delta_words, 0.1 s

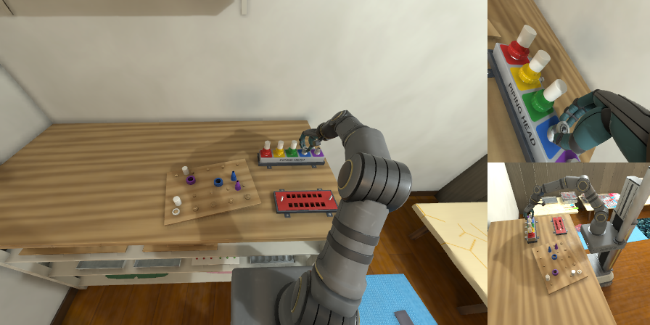R 263 507 582, 0 100 2, -39 -2 92, 17, tips 13 24 104, 20 53 104, 6 54 105. Base. Camera 583, 0 72 70, 100 0 0

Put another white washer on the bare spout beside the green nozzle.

R down 7 close 15t501507498i500499500m500493498 B500500500
